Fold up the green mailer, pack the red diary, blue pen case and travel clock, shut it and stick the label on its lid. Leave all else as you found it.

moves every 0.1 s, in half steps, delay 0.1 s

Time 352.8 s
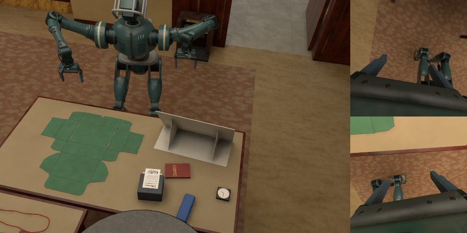C546 R350838650500600499400500505110e319770717 L528825673500600500400500505110e570781735

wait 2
L500502500499498502500
L499506497500496504500
L499510495499496509500
L496512491499494513500
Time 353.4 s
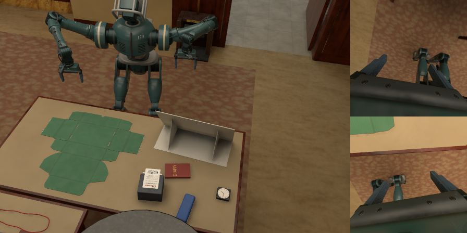C546 R350838650500600499400500505110e319770717 L528826673498600500400498503110e570782735

L495516490498492515500e510536495
L491520488500492516500e514544492
L487524483498492518500e513548489
L480526479499492521500e512552484
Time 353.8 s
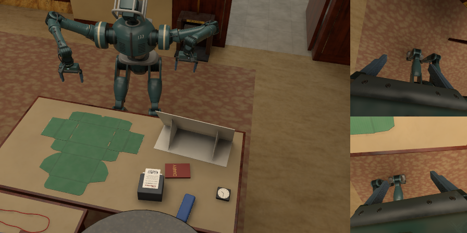C546 R350838650500600499400500505110e319770717 L527830670486599499401486498110e572790734

L472528476500492523500e509554477
L466528472502494524500e509558470
L458528469503496523500e505552461
L450526467504498521500
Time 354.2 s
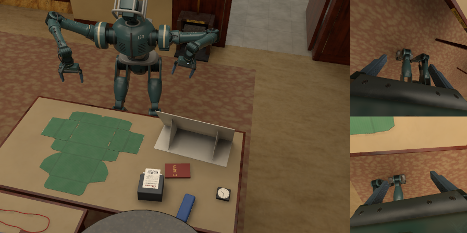C546 R350838650500600499400500505110e319770717 L520836665469595498405469493110e575802729

L441524466505500519500e496548441
Re500496500 L433522468505504515500e490540435
L428520468504506512500e486526431
L423516469505508508500e481514423
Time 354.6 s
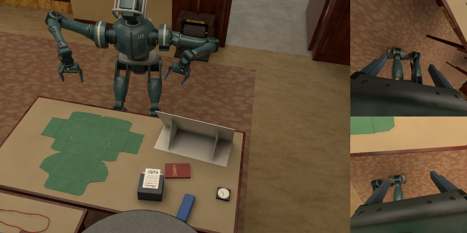C546 R350838650500600499400500505110e319770717 L507841657457590502410457492110e574812717

L423516472505508503500e475504422
L426514476503508499500e470494423
L430512481501510494500e468482426
Re500498500 L438512483502510489500e465472431
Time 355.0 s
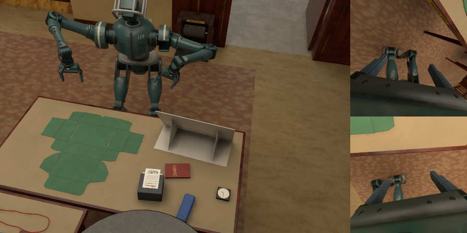C546 R350838650500600499400500505110e320770717 L491845651456589508410456497110e568813700

Re500500500 L447512484499508486500e463464438
L456510485496506484500e462456447
L464510485497504482500e463452454
L474510484495502481500e461452460
